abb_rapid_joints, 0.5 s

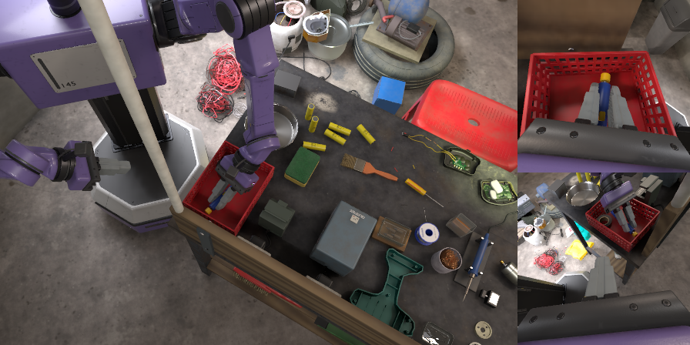R joints 117 46 71 125 121 42 -46, 373 33 191, -7 75 -66, 100 9 0, 0. L joints 143 18 -14 126 -110 50 -173, 448 226 31, 37 -64 -67, -87 -50 0, 18. Torso joints 638. Camera 812 195 1086, -36 14 -92, 26 97 4
T_ROB_R: MoveAbsJ [117.1,46.0,71.1,125.2,120.9,42.5,-46.2], vmax, fine, tool0;
T_ROB_R: g_MoveTo 0.0;
T_ROB_L: MoveAbsJ [143.4,18.0,-14.5,125.6,-110.4,49.6,-172.7], vmax, fine, tool0;
T_ROB_L: g_MoveTo 18.5;
Set_torso [638.5];

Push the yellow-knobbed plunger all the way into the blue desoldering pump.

T_ROB_R: MoveAbsJ [117.1,45.9,71.1,125.0,120.9,42.6,-46.3], vmax, fine, tool0;
T_ROB_L: MoveAbsJ [142.5,22.2,-13.0,124.8,-111.2,45.7,-172.4], vmax, fine, tool0;
T_ROB_L: g_MoveTo 0.0;
